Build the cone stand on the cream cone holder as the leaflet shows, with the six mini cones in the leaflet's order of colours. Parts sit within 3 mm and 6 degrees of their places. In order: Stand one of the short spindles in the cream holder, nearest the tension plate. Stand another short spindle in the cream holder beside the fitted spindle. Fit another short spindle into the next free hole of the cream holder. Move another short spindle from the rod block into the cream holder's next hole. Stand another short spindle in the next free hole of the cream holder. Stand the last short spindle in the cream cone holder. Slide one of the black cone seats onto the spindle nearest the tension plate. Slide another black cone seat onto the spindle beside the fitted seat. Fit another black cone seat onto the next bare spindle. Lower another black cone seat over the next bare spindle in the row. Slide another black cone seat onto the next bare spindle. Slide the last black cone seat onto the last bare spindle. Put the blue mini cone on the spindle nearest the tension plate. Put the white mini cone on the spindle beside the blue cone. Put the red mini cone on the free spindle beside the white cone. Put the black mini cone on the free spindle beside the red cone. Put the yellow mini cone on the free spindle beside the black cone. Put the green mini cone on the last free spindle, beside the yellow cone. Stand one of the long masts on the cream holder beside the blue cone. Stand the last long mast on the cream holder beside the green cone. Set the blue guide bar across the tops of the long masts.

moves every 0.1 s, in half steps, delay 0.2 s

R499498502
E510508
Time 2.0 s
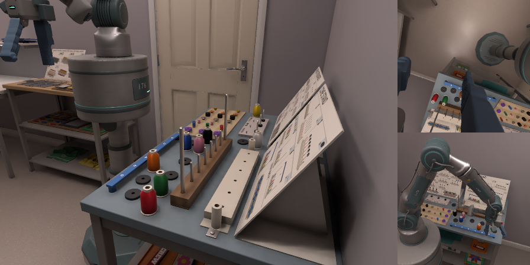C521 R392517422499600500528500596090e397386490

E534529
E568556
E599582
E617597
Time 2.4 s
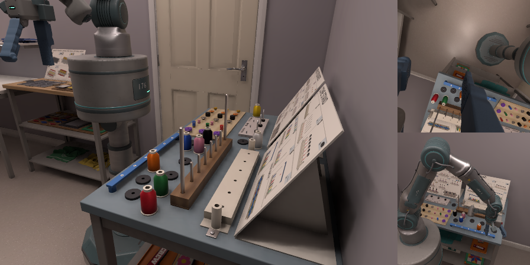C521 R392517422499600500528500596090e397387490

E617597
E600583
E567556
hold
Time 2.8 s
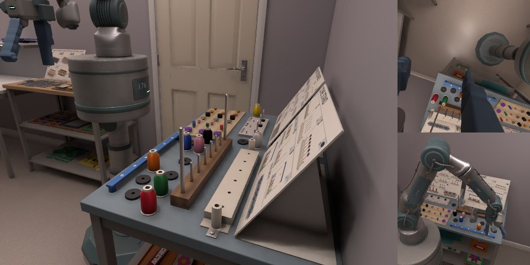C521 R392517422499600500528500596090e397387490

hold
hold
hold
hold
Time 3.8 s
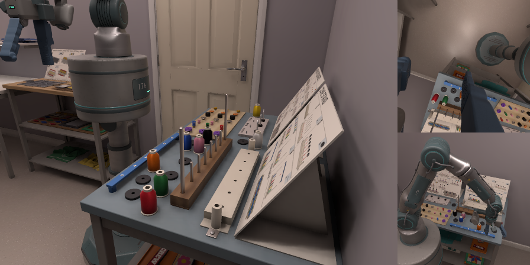C521 R392517421499600500528501596090e397387489

B504449500
B505446499
B505449499
B504456500
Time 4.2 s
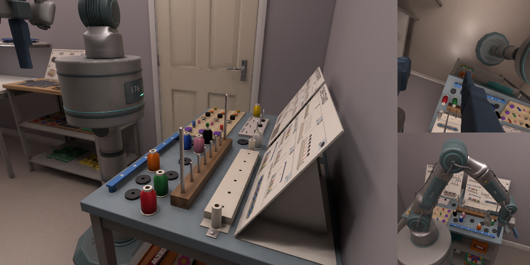C521 R387517401499600500528500596090e394387472

B503467500
B502481500
hold
hold
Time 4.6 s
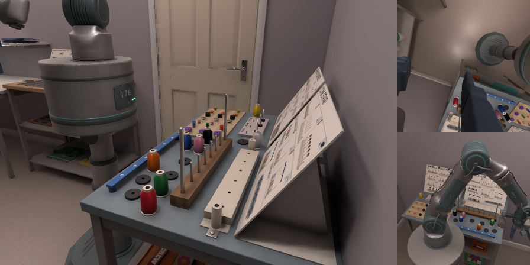C521 R384517384499600500528500596090e390386454

hold
hold
hold
hold
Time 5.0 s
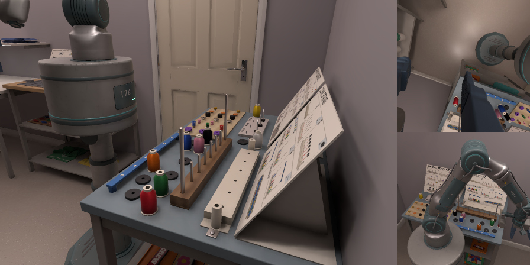C521 R384517385499600500528500596090e390386453

hold
hold
hold
hold
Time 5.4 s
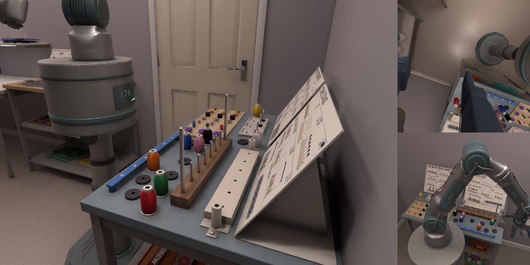C521 R384517384499600500528500596090e390387452

R499500502
R499508502e499512498
R499520502e499524498
R499532504e499536498
R499542502e499542496
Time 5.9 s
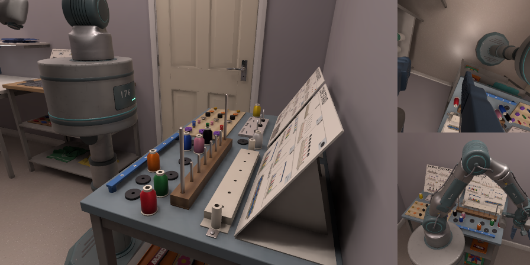C521 R384518384499600500528500596090e390387452

R499550502e499548490
R499546502e500546494
R499542504e499544496
R499540504e499542498
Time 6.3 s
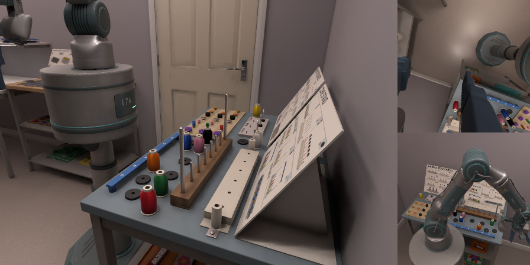C521 R384528384499600500528500596090e390396451

R499536502e499542498
R499536502e499542498
R499538502e499542498
R499538502e499542498
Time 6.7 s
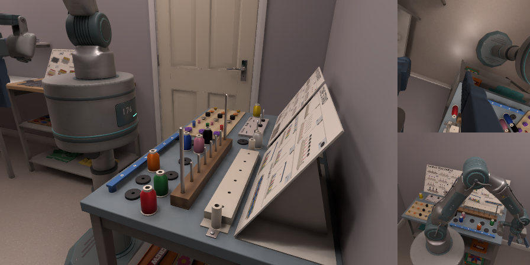C521 R384537384499600500528500596090e390405451

R499538502e499542498
R499538502e499542498
R499540502e499542498
R499538502e499542498
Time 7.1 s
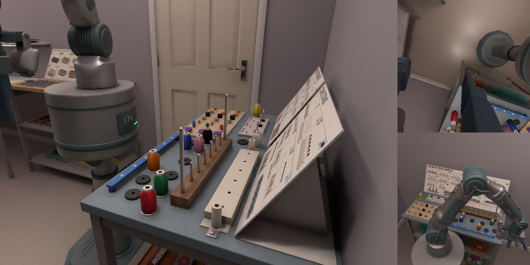C521 R384546384499600500528500596090e390414451

R499538502e499542498
R499534502e500540500
R499526502e500538506
R499512502e500524506
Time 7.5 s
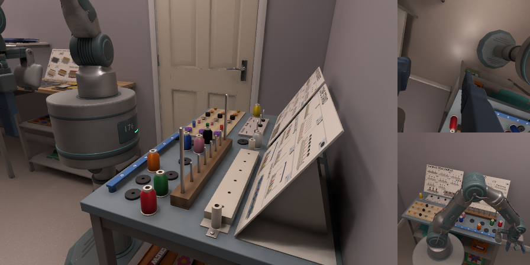C521 R384555384499600500528500596090e390423451

hold
hold
hold
hold
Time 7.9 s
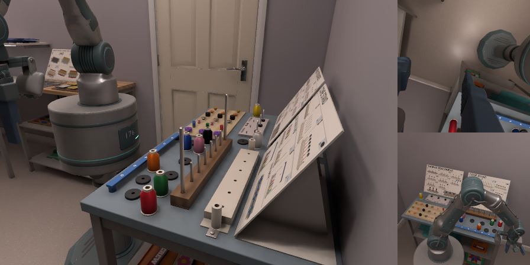C521 R384559384499600500528500596090e390428453

hold
R514498511500504500460
R532498517500508500460
R558498530500514500460
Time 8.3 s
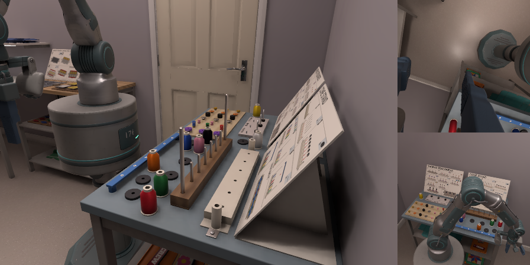C521 R384559384499600500528500596090e390428452

R577498542500522500460
R590498548500524500472
R595498549499524498500
R595498550499526498500
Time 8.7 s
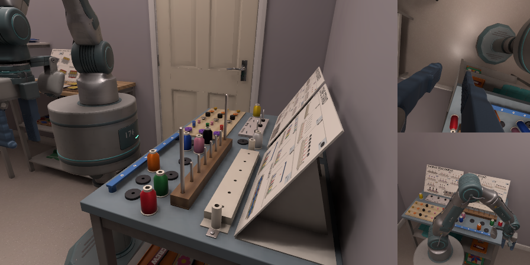C521 R396559390499600500539500592034e394426456

R593498550501526497500
R594498551502526499500
R594498550502526499500
R595498551500524497500
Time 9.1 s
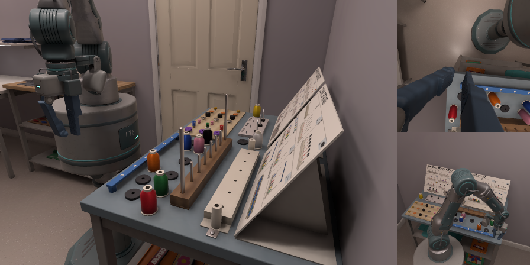C521 R416559400499600499555501583020e402424462

R595498549500524497500
R595498549501526499500
R595498550501526499500
R594498551500526497500
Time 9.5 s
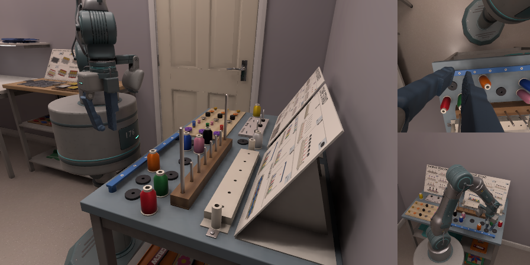C521 R437559410499600499570501571020e410423467

R596498550500526497500
R596498549501524498500
R596498547501524498500
R595498548502526497500
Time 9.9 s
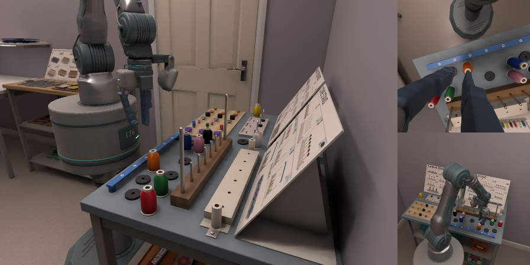C521 R458559421498600499583502556020e418424470

R596498550502526496500
R596498550501526498500
R596498549501526498500
R595498550501526498500
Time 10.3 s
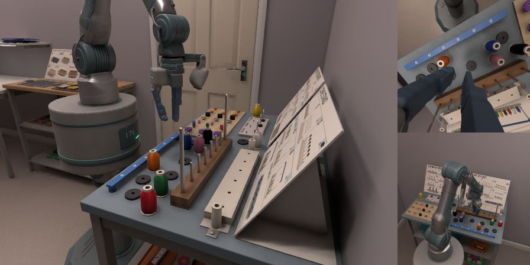C521 R479559431499600500592501539020e428427472

R594498548501526498500
R586500545500528498500
R576508538500528498500
R564528534500518498500
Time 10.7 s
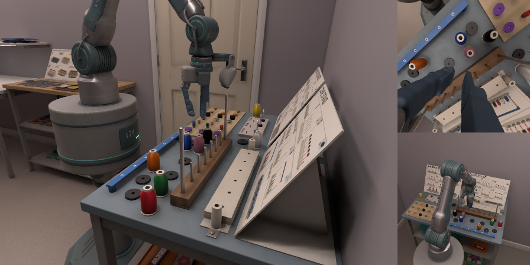C521 R500559441499600500598501520020e438431475

R554550529500508498500
R533552518
R512538507
R500518500
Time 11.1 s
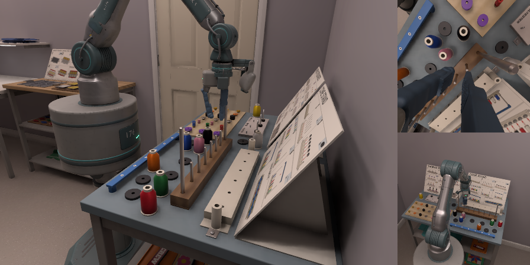C521 R515565448499600500600501506020e450437476

R498504500500500498500
hold
hold
hold
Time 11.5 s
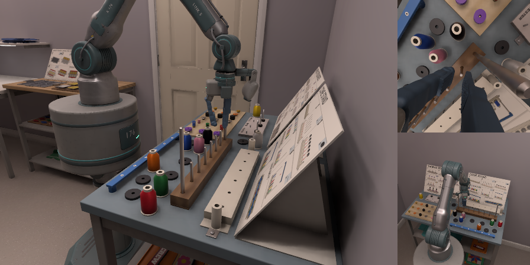C521 R517571449500600500600500506020e453440475

hold
R496496502
hold
R496496502
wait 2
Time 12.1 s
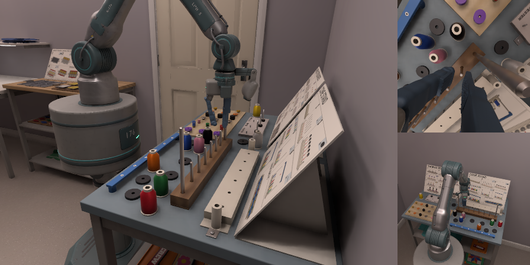C521 R516570449500600500600500506020e453440475

R500502498
R502506496
R500512498
R498516500
R498524502
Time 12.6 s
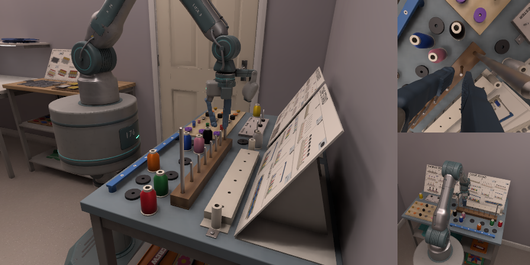C521 R517572449500600500600500506020e454441475

R498530502
R496530502
R494524500
R496516500
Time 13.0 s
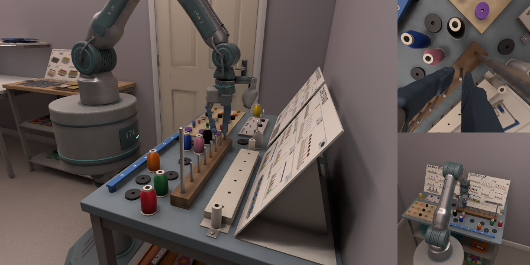C521 R517578449500600500600500506020e456443473

R496510502
R498504502
hold
hold
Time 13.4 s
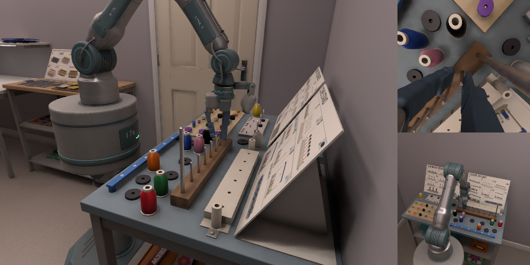C521 R516582449500600500600500506020e458445472

R498498500498500500480
hold
hold
hold
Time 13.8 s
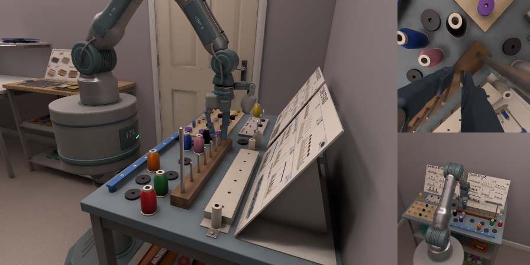C521 R516582449500600499600500506017e459445473

hold
hold
R498484502
R498470502
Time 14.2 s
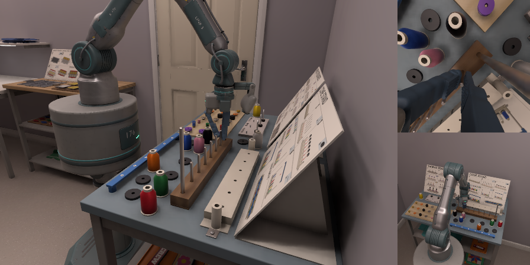C521 R516582449500600499600500506006e459445473

R498460502
R498454498
R499448482
R500448460
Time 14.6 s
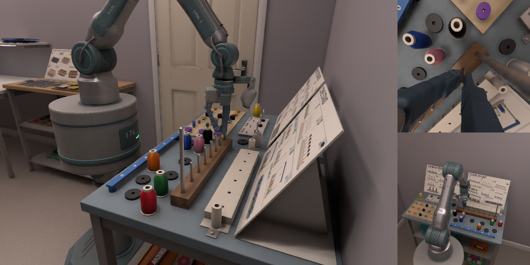C521 R516576449500600499600500506006e456443474

R516466437
R536488426
R563500452
R583502487
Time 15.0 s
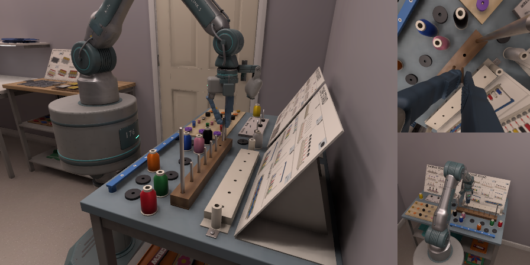C521 R519567438500600500600500506006e452441471

R585512513
R573526522
R543532516
R516528507
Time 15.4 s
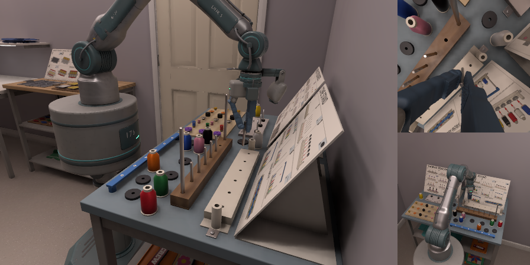C521 R536570435499600499600501506006e462451468

R500516502
hold
hold
hold
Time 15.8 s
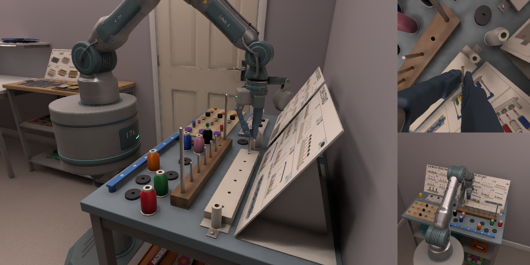C521 R540575437500600499600500506006e467456468

R500500500
R500504502500500498500
R498506502
R496508502
R498512502
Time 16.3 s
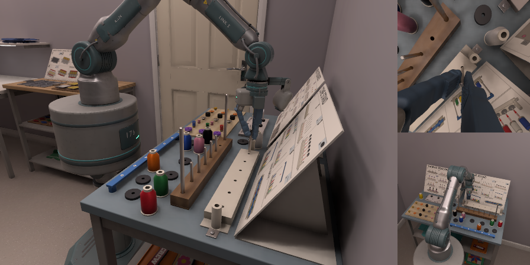C521 R540576437500600499600500506006e468457468

R498516500
R500518500
R500516502
R500510502
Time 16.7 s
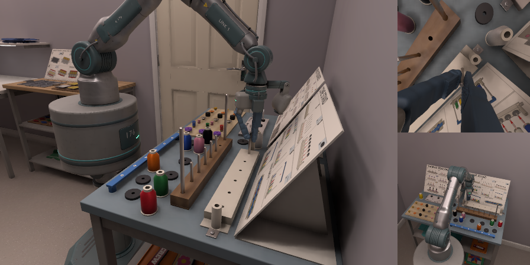C521 R540579437500600499600500506006e469458467

R500506500
hold
hold
R500498500500500500511
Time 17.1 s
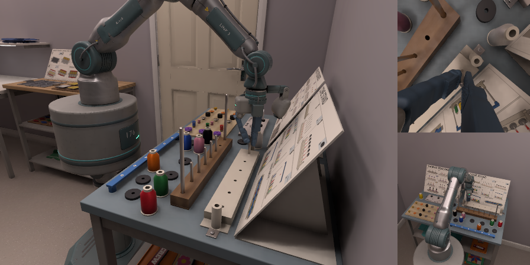C521 R540582437500600499600500506006e470460467

hold
R500498502498500498500
R498498502
R496494502
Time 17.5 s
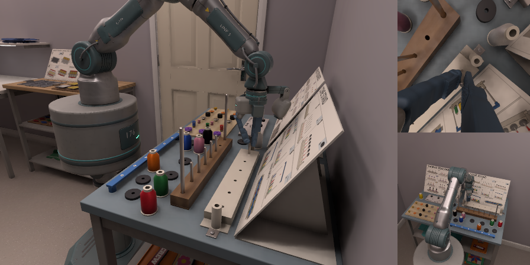C521 R540582437499600500600501506008e470460467

R500484500
R502472502
R500448502
R494430502500500500503
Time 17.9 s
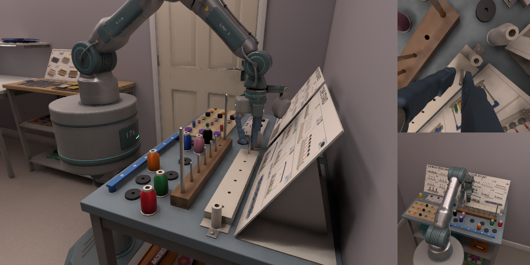C521 R540581436500600499600500506017e469459467

R468434502500498500500
R440452503500494500500
R416474501500492500500
R408492501500492502500
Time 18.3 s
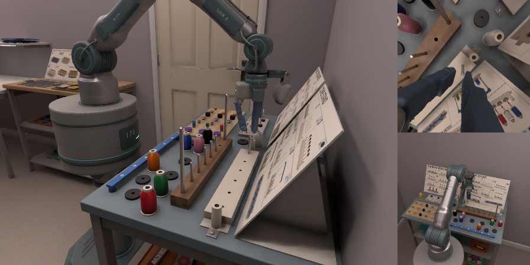C521 R538569437501600499600499506020e464452469

R409502504502492502500
R421508503502494502500
R449516502500496500500
R478522501
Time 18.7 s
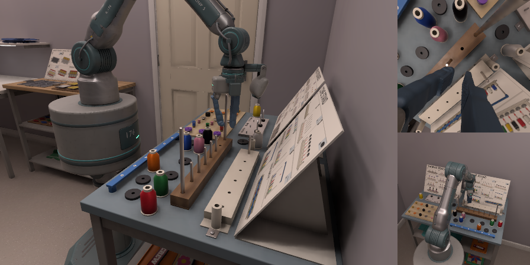C521 R519566437501600499599499513020e453441470

R493514503500500502500
R498504502
hold
hold
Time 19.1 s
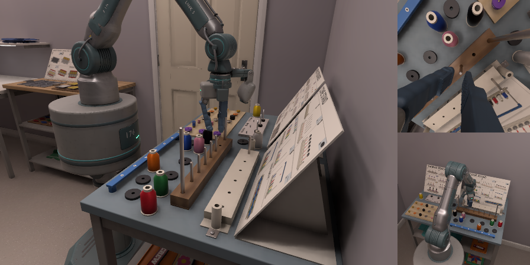C521 R512570437500600499599500514020e451440469

hold
hold
R498506502
R496516501
R498528502
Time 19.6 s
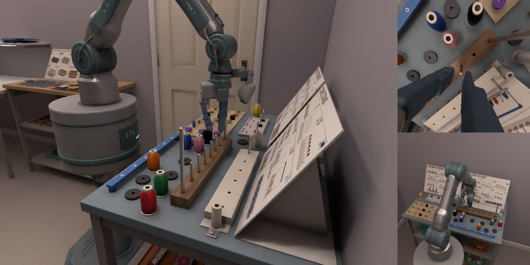C521 R512570437500600499599500514020e451440469

R498536502
R496534501
R494526501
R496518501
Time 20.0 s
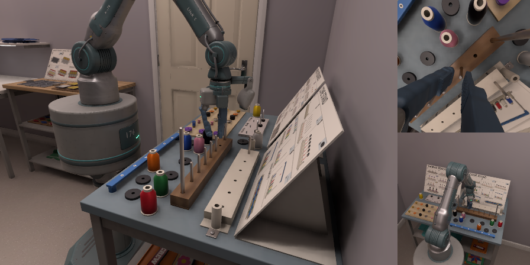C521 R512576437500600499599500514020e454443468

R496510501
R498504502
hold
hold
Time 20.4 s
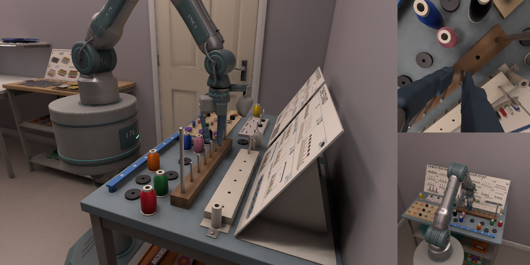C521 R512581437500600499599500514020e456445467

R498496502500500500479
hold
hold
hold
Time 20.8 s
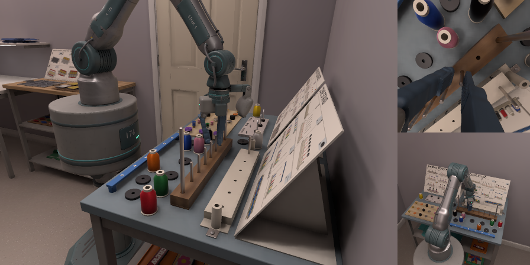C521 R511581437500600499599500514016e456445467

hold
hold
R500486502
R500472502
R498458502
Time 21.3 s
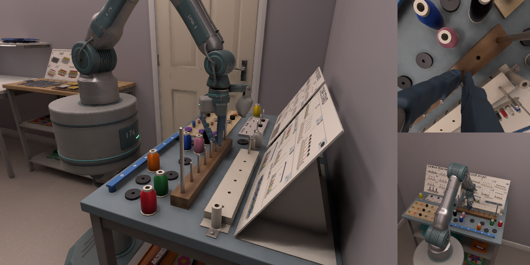C521 R511581437500600499599500514006e456445467

R500452498
R520448487
R542450476
R564468461
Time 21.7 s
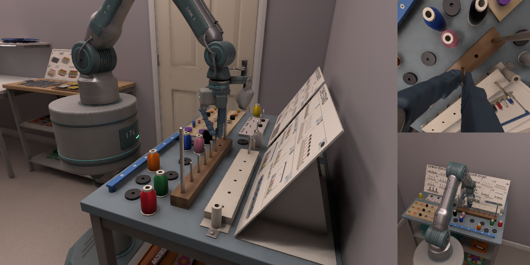C521 R512574437500600499599500514006e452442468

R577490452
R575512452
R564526461
R538530477
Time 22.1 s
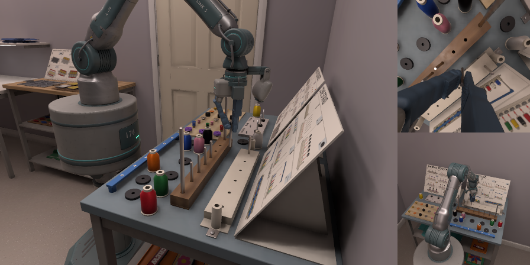C521 R525567429499600500599501514006e457447465

R513528492
R500516500
hold
hold
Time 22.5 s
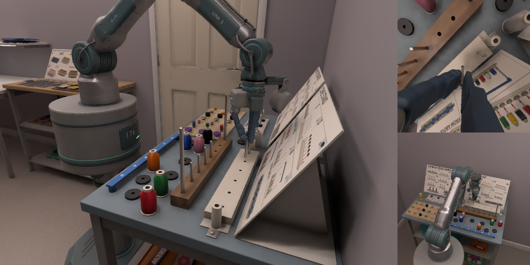C521 R534574423500600500599500514006e464456461

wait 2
R498500502
R498504502
R497508504
R497510504
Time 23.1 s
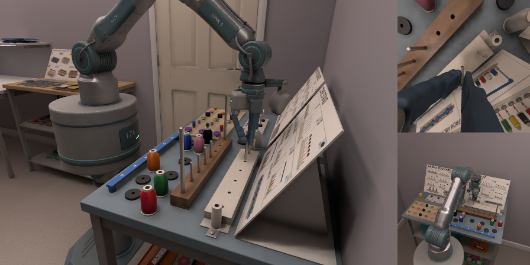C521 R534575423500600499599500514006e464457461

R498512502
R498516502
R498516502
R500514502
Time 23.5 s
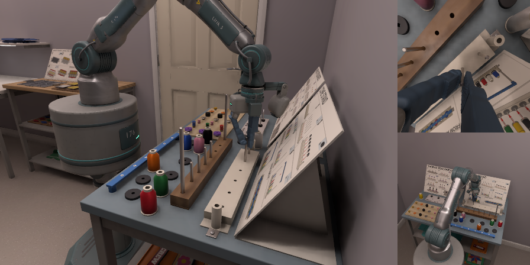C521 R534577423500600499599500514006e465458460

R500510502
R498506502
R498502502
hold
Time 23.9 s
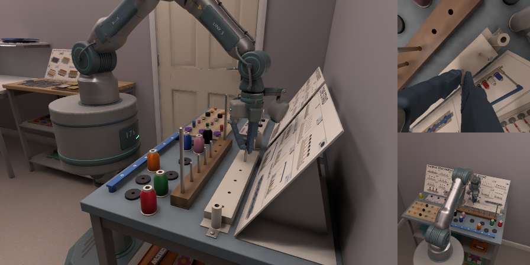C521 R534581423500600499599500514006e466460460

hold
R498498502500500500511
hold
hold
hold
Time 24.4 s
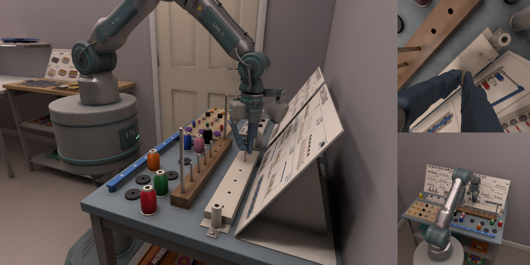C521 R534582423500600499599500514006e467460460

R500490502
R502478502
R502458502
R500432502
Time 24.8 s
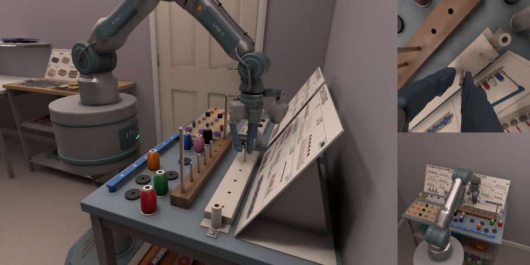C521 R534581423500600499599500514017e466460460

R481422503500500500503
R452430507
R428450508
R412474510
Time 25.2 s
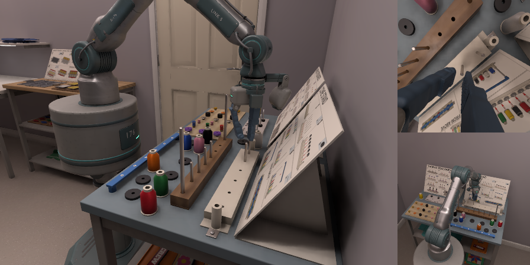C521 R533569423500600499599500514017e462453462

R408502511
R416522510
R440530508
R469530504
